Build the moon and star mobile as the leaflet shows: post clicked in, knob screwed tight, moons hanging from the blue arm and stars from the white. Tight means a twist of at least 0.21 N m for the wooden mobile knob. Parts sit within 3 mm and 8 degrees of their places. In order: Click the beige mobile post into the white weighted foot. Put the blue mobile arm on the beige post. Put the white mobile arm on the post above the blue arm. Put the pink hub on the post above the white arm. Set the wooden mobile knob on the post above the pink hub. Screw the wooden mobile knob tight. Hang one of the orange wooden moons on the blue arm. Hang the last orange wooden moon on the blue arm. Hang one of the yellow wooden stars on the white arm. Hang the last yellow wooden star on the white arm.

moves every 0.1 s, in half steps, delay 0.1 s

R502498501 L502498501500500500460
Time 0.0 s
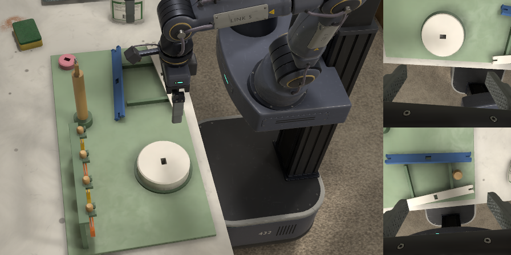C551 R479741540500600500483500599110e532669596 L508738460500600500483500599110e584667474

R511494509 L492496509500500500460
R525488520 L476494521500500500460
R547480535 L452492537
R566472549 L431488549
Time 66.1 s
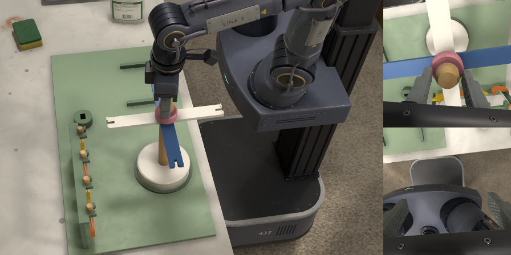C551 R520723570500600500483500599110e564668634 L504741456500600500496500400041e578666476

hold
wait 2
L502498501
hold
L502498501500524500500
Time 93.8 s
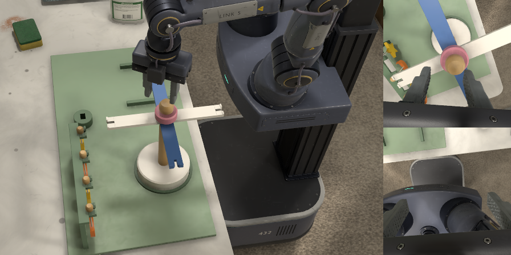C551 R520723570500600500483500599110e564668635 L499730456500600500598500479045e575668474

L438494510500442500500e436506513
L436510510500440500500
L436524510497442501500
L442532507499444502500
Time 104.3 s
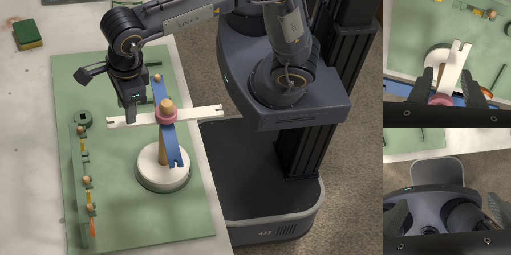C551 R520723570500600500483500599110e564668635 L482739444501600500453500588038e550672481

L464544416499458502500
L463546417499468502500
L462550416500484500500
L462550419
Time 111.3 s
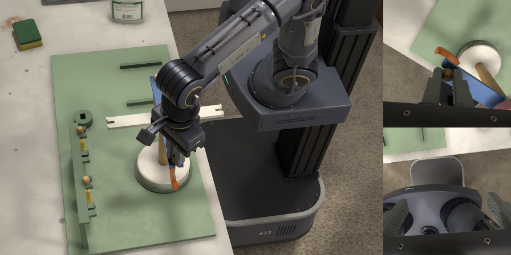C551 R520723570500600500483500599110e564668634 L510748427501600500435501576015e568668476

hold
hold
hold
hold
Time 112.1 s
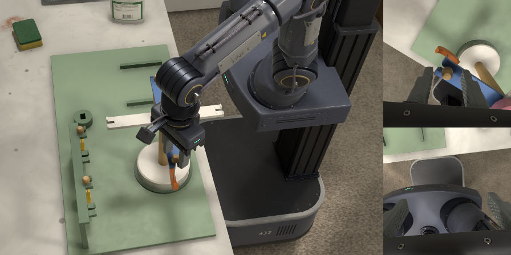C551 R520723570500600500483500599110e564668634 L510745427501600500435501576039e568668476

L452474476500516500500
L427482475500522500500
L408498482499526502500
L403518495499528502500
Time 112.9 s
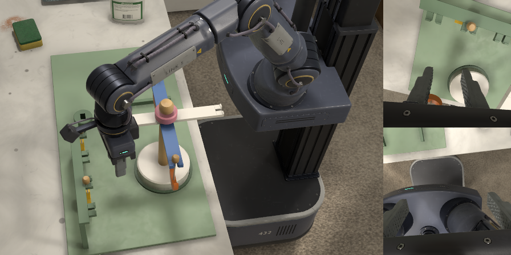C551 R520723570500600500483500599110e564668635 L475751423501600500467501594039e536684471

L428552515500524500500
L448540513499518502500
L469522509501512503500
L488506504
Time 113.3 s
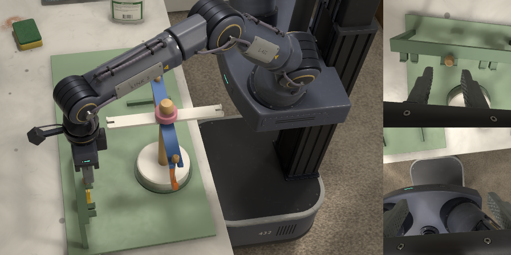C551 R520723570500600500483500599110e564668635 L463760426501600500480500598039e527693470

L499500502
hold
L502498501
L502504501
L502516501e493504508
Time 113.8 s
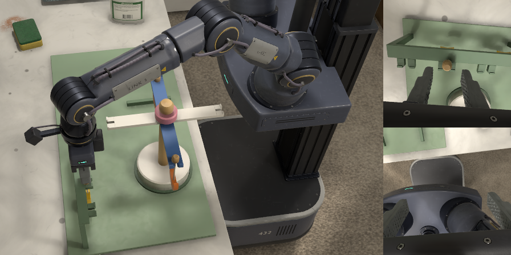C551 R520723570500600500483500599110e564668635 L462760426500600500481500598039e527693470

L502528501
L502536501
L502532501499500502500
L502520501
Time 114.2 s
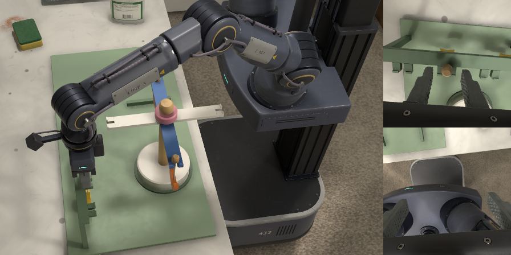C551 R520723570500600500483500599110e564668635 L462767426500600500481500598039e525694470

L502508501
hold
hold
hold
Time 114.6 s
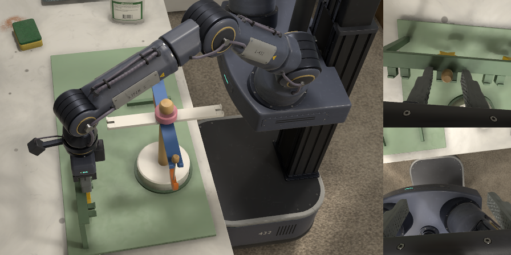C551 R520723570500600500483500599110e564668635 L462769426500600500481500598039e525694470

L502498501500500500461
hold
hold
hold
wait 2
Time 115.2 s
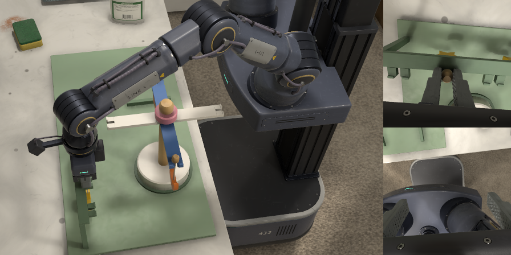C551 R520723570500600500483500599110e564668635 L462769426500600500481500598014e525694470

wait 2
L502492501
L504488500
L517488503
L533490508
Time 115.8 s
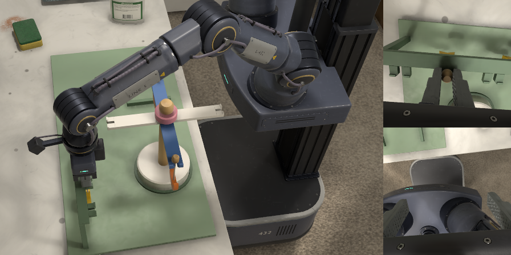C551 R520723570500600500483500599110e564668635 L464768426500600500481500598014e526693470

L540484510
L544474512
L534446513
L521418515
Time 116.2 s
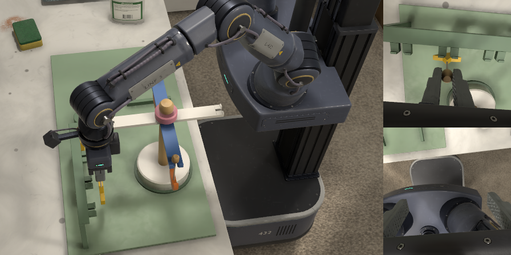C551 R520723570500600500483500599110e564668635 L471762428499600500481500598014e534685473

L509400517
L499396521
L490396524
L484402530
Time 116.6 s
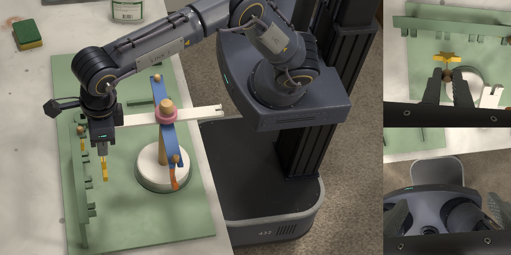C551 R520723570500600500483500599110e564668635 L471740432499600500481500598014e537681475

L480438537
L479478546
L486522555
L496556558500502500500
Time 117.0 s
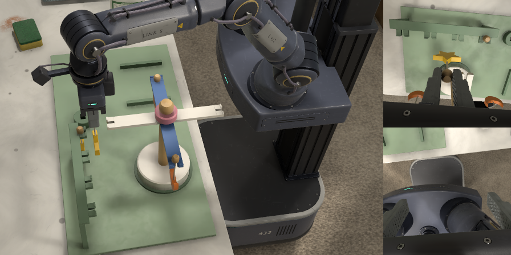C551 R520723570500600500483500599110e564668635 L467734441500600500481500598014e536681479

L504558547
L508546533
L507524516
hold
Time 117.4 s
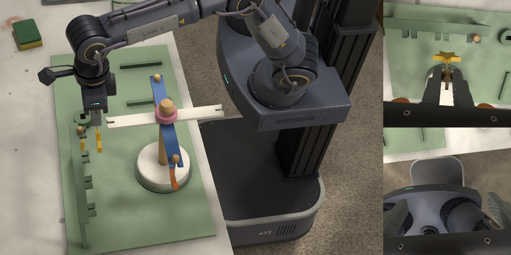C551 R520723570500600500483500599110e564668635 L468744449500600500482500598014e539678482

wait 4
L503500499
hold
hold
hold
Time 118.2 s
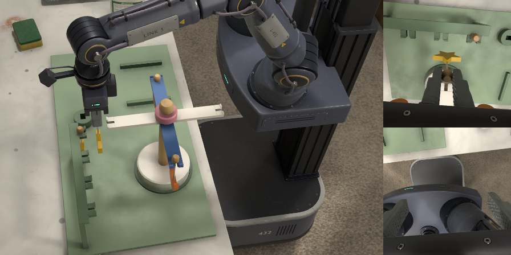C551 R520723570500600500483500599110e564668635 L468744448500600500482500598014e539678482

L510500503
L520502505
L528502508
L531500507500502500500e525484508
L529500506
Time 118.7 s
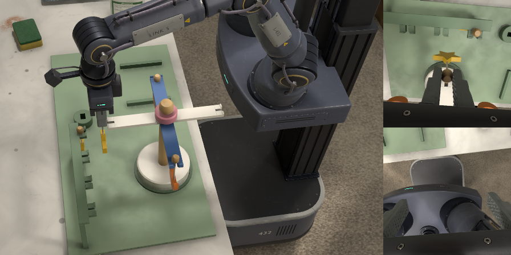C551 R520723570500600500483500599110e564668635 L472745449500600500482500598014e543675482

L526502507
L519504504
L509506501
hold
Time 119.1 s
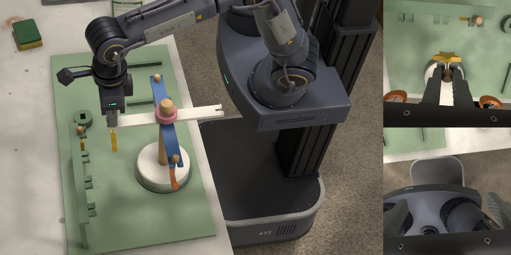C551 R520723570500600500483500599110e564668635 L476746450500600500483500598014e546673483

hold
hold
L502498501500500500525
hold
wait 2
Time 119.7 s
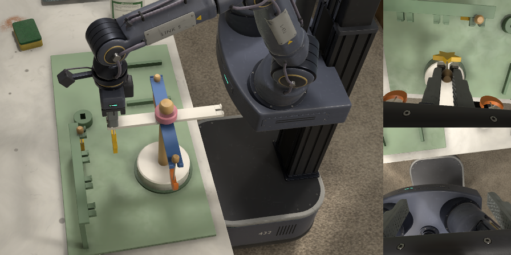C551 R520723570500600500483500599110e564668635 L476746450500600500483500598018e546673483

hold
hold
L502496501
L502486501499498502500
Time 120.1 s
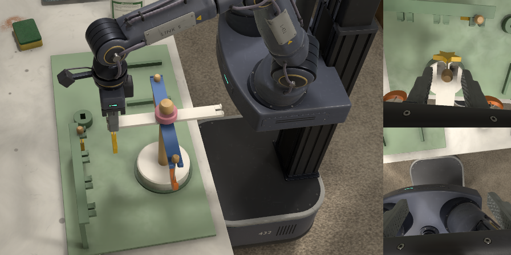C551 R520723570500600500483500599110e564668635 L476746450500600500483500598039e546673483

L502474501499492502500
L495464501500474500500
L486462503500454500500
L474474505500444500500
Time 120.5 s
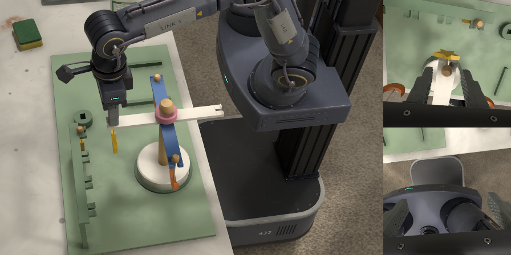C551 R520723570500600500483500599110e564668635 L474740450500600499464500593039e545673484

L465484507500442500500
L460496509500442500500
L460504509500440500500
L463512511500440500500
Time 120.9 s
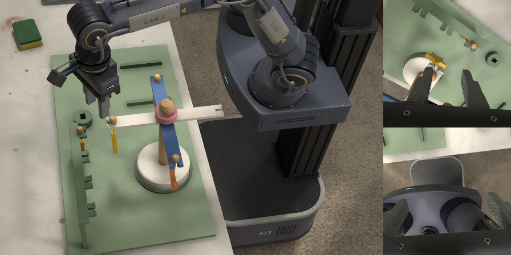C551 R520723570500600500483500599110e564668635 L466739452500600499428501570039e536678487

L468520511500440500500
L476528513499442502500
L483534513499442502500
L486536515502442501500
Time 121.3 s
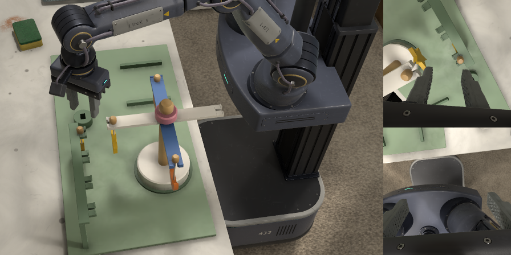C551 R520723570500600500483500599110e564668635 L460744454500600499405501532039e530682490

L489538514502442501500
L492538514499440502500e480512525
L492538514499442502500
L491536515500442500500
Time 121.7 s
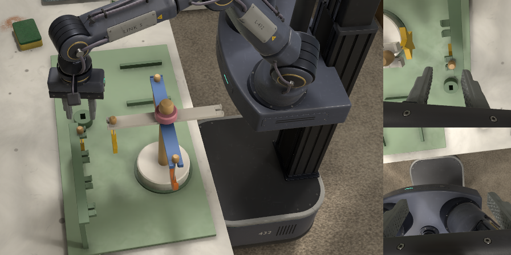C551 R520723570500600500483500599110e564668635 L457753457500600500401500489039e526685494

L492536514500444500500
L495530513500456500500
L498522508500470500500
L500510504500486500500
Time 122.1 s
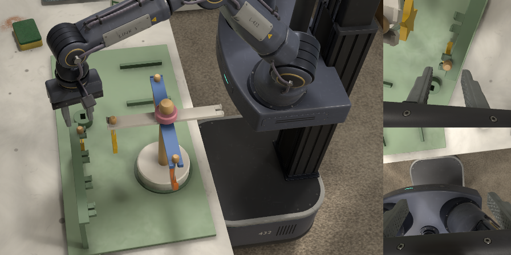C551 R520723570500600500483500599110e564668635 L456760460501600500410501457039e523687497

hold
hold
hold
L501512498
L500524500501500503500
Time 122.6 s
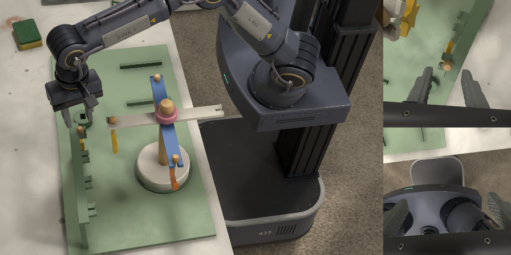C551 R520723570500600500483500599110e564668635 L456760460501600500410500456039e523688497

L502534501
L502534501
L502526501
L502516501
